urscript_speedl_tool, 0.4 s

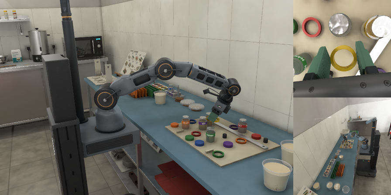R 324 501 1227, -41 89 22, 46 -1 89, 49. Base. Camera 1390, -1 30 95, 100 4 0

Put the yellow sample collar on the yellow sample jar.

speedl(in_tool([0.053, 0.140, -0.023, -0.02, 0.01, 0.04]), a=5)
rq_move(150)
set_base([0.000, 0.000, 0.000])
